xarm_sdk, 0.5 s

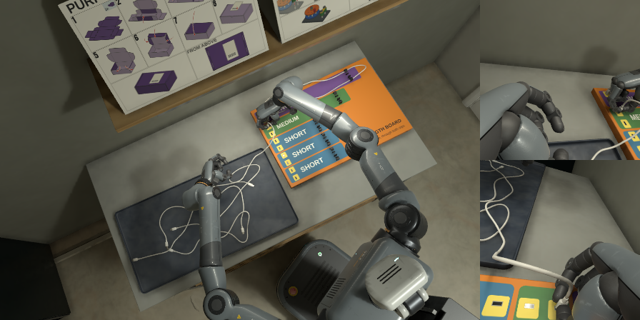R 665 -326 26, -26 21 -94, 72 69 -4, 0, tips 13 36 108, 24 51 110, 6 44 64, -14 43 57. L 661 -76 117, -41 -65 -64, -90 39 18, 9, tips 17 -28 107, 25 -64 109, 6 -44 75, -13 -41 66. Base. Camera 325 154 1508, 22 -19 -96, -78 -62 -5
right.set_servo_cartesian([664.6, -326.1, 26.4, -177.4, -19.4, 133.1])
right.set_gripper_position(0)
right.move_thumb(13.4, 36.4, 108.4)
right.move_index(24.3, 51.2, 110.4)
right.move_middle(5.6, 44.2, 63.8)
right.move_ring(-13.5, 42.7, 56.6)
left.set_servo_cartesian([660.7, -75.8, 117.4, 164.6, -48.4, -102.0])
left.set_gripper_position(79)
left.move_thumb(17.1, -28.3, 107.5)
left.move_index(25.5, -63.7, 108.6)
left.move_middle(5.6, -43.6, 74.7)
left.move_ring(-13.1, -40.6, 66.4)
base.move(0.0, 0.0, 0.0)

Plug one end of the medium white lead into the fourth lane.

right.set_servo_cartesian([664.5, -325.9, 26.0, -177.2, -19.8, 133.1])
right.set_gripper_position(46)
right.move_thumb(17.9, 31.4, 107.3)
right.move_index(25.4, 62.2, 108.8)
right.move_middle(5.6, 44.4, 77.5)
right.move_ring(-13.3, 40.1, 68.4)
left.set_servo_cartesian([660.7, -75.8, 116.7, 164.6, -48.5, -102.0])
left.set_gripper_position(82)
left.move_thumb(17.2, -28.3, 107.5)
left.move_index(25.9, -63.9, 108.7)
left.move_middle(5.6, -43.7, 74.8)
left.move_ring(-13.3, -40.6, 66.5)
